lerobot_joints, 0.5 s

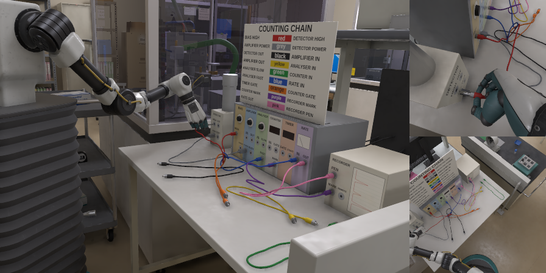R joints 40 7 61 -20 -89 136, 613 -382 889, 60 2 -80, -53 -73 -42, 2, tips 17 34 106, 19 57 109, 7 45 63, -10 43 56, -22 42 51. Torso joints 380. Base. Camera -703 -1078 1266, 85 45 -27, 47 -88 3
{"j1.pos": 40.2, "j2.pos": 6.7, "j3.pos": 60.9, "j4.pos": -19.6, "j5.pos": -88.6, "j6.pos": 135.7, "grip.pos": 2, "thumb_x.pos": 16.8, "thumb_y.pos": 33.9, "thumb_z.pos": 106.3, "index_x.pos": 18.6, "index_y.pos": 57.3, "index_z.pos": 108.8, "middle_x.pos": 6.6, "middle_y.pos": 44.8, "middle_z.pos": 62.5, "ring_x.pos": -9.8, "ring_y.pos": 42.7, "ring_z.pos": 55.9, "little_x.pos": -22.0, "little_y.pos": 42.0, "little_z.pos": 50.9, "t1.pos": 380.2, "forward.pos": 0.0, "left.pos": 0.0, "turn_left.pos": 0.0}

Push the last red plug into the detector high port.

{"j1.pos": 42.1, "j2.pos": 7.0, "j3.pos": 57.5, "j4.pos": -19.4, "j5.pos": -87.0, "j6.pos": 136.2, "grip.pos": 0, "thumb_x.pos": 17.7, "thumb_y.pos": 40.1, "thumb_z.pos": 103.3, "index_x.pos": 19.2, "index_y.pos": 50.3, "index_z.pos": 104.8, "middle_x.pos": 6.6, "middle_y.pos": 44.8, "middle_z.pos": 62.4, "ring_x.pos": -10.0, "ring_y.pos": 42.3, "ring_z.pos": 56.2, "little_x.pos": -21.6, "little_y.pos": 41.7, "little_z.pos": 51.2, "t1.pos": 380.2, "forward.pos": 0.0, "left.pos": 0.1, "turn_left.pos": 0.0}
